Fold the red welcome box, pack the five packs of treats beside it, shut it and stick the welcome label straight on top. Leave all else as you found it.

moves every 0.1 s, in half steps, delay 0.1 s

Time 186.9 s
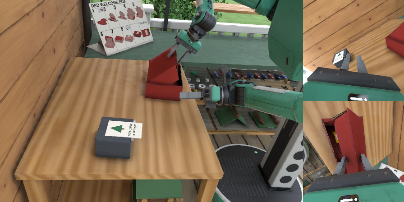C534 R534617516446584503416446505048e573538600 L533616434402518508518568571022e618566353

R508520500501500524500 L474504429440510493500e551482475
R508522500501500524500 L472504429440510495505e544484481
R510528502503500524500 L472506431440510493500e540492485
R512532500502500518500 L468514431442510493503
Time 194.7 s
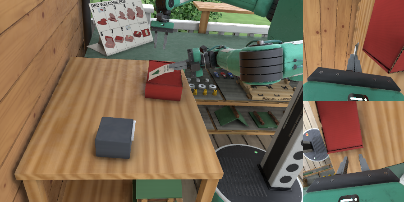C534 R519619553498597475400500506035e587554629 L528612492405531505531595498000e571564405

L521522612e467530613
L517532602e477534605
L510526564
L505506524
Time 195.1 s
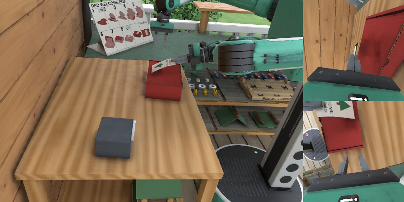C534 R519619553498597474400500506035e587554629 L532617514405531506531595498000e566570425

hold
hold
hold
hold
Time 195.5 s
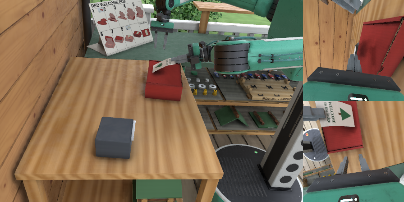C534 R519619553498597474400500506035e587554629 L532618515405531506531595498000e566570426

L498502498500498500500
R502502492502500500493 L496502496
R499506456510500500500 L498510498500498500500
R496510416520500498493e444480419 L502518498
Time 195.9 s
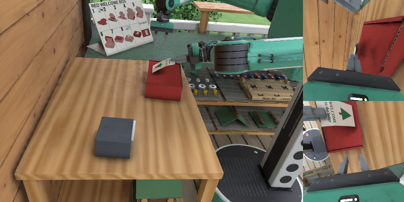C534 R519619552498597475400500506028e585553627 L531618515405531505531595498000e566571426

R493512392526500497500e431472390 L510528496
R493512390528500499495 L516530496
R495522396524500499500 L518532500
R498532404518500500500 L516532500
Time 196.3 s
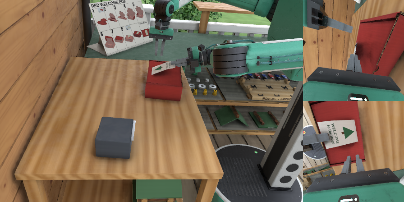C534 R517622531500600493400500506016e572549603 L533623514405531505531595498000e566575427

R500544424510500500500 L512534500
R501550446e481520442 L508530500
R501544474 L506520500
R502532492 L504508500500500502514
